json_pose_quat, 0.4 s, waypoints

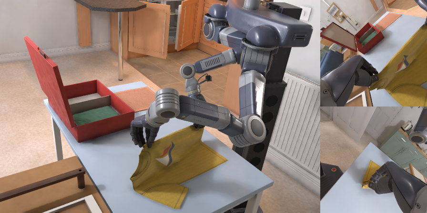R 219 122 92, 0 -1 -100, -37 93 0, 0, tips 15 38 125, 20 51 126, 6 49 126, -12 47 122, -28 49 109. L 496 356 183, 0 0 -100, -36 93 0, 0, tips 16 -39 125, 21 -54 127, 3 -51 125, -12 -47 122, -28 -49 109. Base. Camera 654 1175 776, -20 -86 -48, -98 19 6
{"right": {"position": [0.219, 0.122, 0.092], "rotation": [0.003, 0.188, -0.982, 0.002], "gripper": 0.000, "thumb": [0.015, 0.038, 0.125], "index": [0.020, 0.051, 0.126], "middle": [0.006, 0.049, 0.126], "ring": [-0.012, 0.047, 0.122], "little": [-0.028, 0.049, 0.109]}, "left": {"position": [0.496, 0.356, 0.183], "rotation": [0.000, 0.183, -0.983, -0.002], "gripper": 0.000, "thumb": [0.016, -0.039, 0.125], "index": [0.021, -0.054, 0.127], "middle": [0.003, -0.051, 0.125], "ring": [-0.012, -0.047, 0.122], "little": [-0.028, -0.049, 0.109]}, "base": [0.000, 0.000, 0.000]}

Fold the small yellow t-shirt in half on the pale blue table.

{"right": {"thumb": [0.020, 0.075, 0.106], "index": [0.019, 0.033, 0.116], "middle": [0.005, 0.037, 0.120], "little": [-0.028, 0.050, 0.109]}, "left": {"position": [0.495, 0.356, 0.186], "rotation": [-0.001, 0.183, -0.983, -0.001], "thumb": [0.020, -0.078, 0.105], "index": [0.019, -0.029, 0.115], "middle": [0.005, -0.040, 0.120], "ring": [-0.012, -0.048, 0.122], "little": [-0.028, -0.050, 0.109]}}
